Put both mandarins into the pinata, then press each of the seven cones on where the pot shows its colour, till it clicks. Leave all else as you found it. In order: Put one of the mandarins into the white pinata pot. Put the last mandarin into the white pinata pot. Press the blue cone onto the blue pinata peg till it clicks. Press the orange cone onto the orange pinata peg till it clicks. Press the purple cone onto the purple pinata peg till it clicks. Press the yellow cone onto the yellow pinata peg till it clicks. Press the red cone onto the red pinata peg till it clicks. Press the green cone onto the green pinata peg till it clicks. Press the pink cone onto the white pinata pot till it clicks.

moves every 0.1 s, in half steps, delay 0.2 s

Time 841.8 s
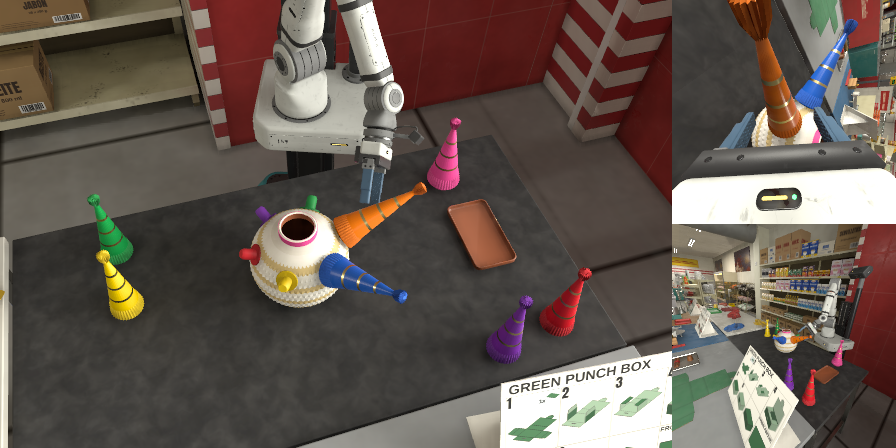C552 R524769474489562423468424443084e494661569

R525424461490516467500
R539438439488516467500
R551456427490518467500
R568486427492516469500
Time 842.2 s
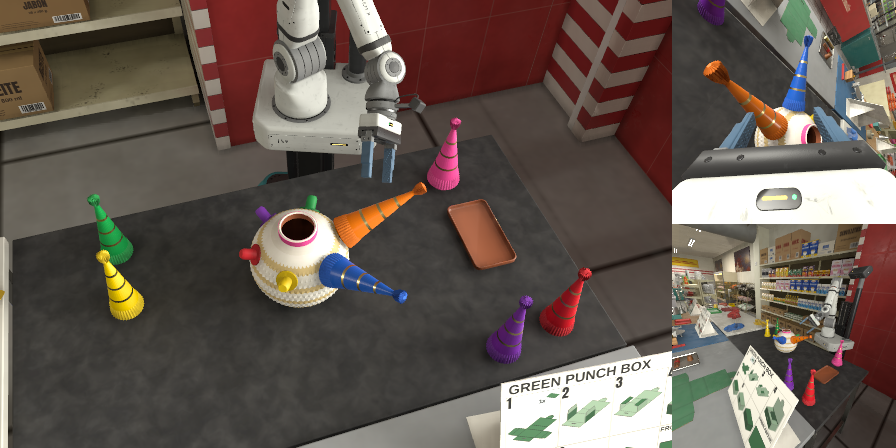C552 R528749471495558419442432455084e487659578

R583510435494514468500
R590532449496514470500
R594546460499512474500
R593556466499510476500
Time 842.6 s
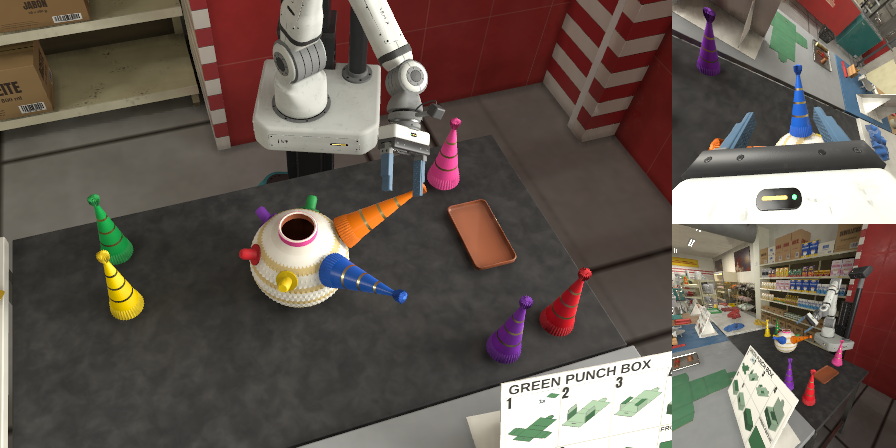C552 R541746458498555417425444465084e495662568

R593558468499508476500
R591560469499508476500
R587564469499508476500
R587566469497508476500
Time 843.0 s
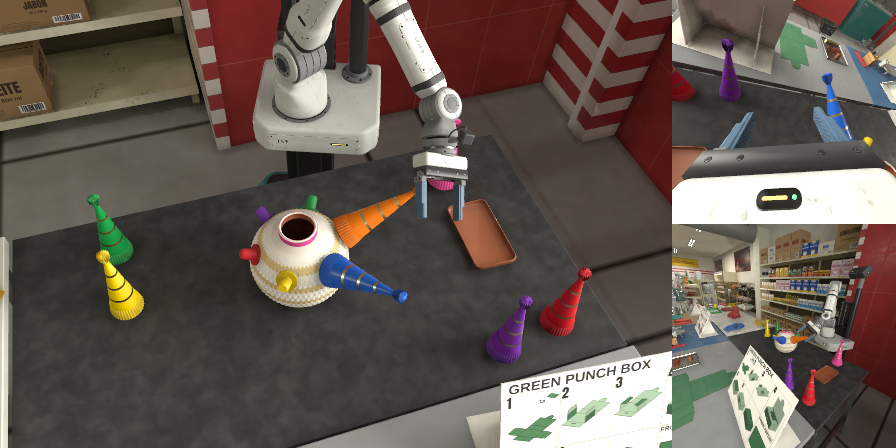C552 R561757450500555416413459473084e511669554

R585568467497508476500
R582568464499508476500
R578570460499508476500
R573570455497508474500
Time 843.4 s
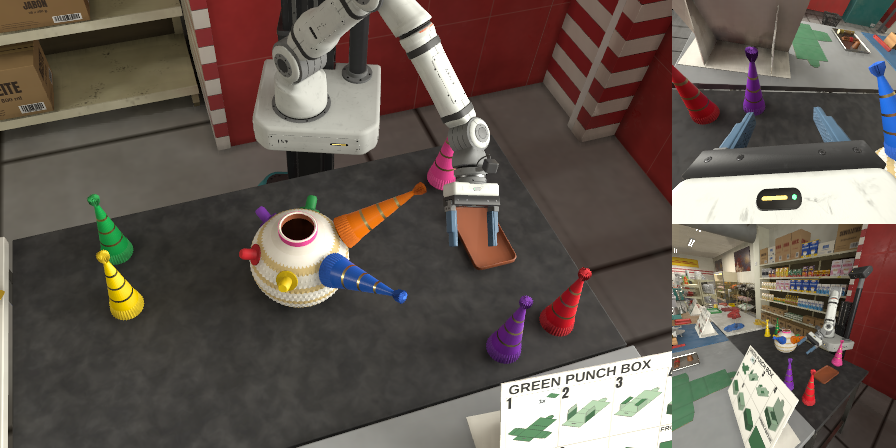C552 R580771443504554416405475480084e525681543

R565570452497508474500
R547556456497506478500
R528536464496504484500
R512516480
